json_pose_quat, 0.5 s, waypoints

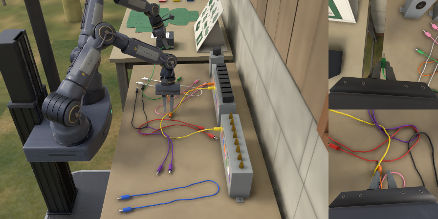R 446 61 832, -2 -34 -94, -100 6 0, 19. L 434 553 920, 34 0 -94, 0 -100 0, 12. Base. Camera 504 -1188 1741, -5 81 -59, 100 3 -4
{"right": {"position": [0.446, 0.061, 0.832], "rotation": [0.126, 0.676, -0.716, 0.120], "gripper": 0.019}, "left": {"position": [0.434, 0.553, 0.920], "rotation": [0.002, 0.985, 0.002, 0.174], "gripper": 0.012}, "base": [0.000, 0.000, 0.000]}

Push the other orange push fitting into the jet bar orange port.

{"right": {"position": [0.457, 0.054, 0.816]}, "left": {"gripper": 0.000}}
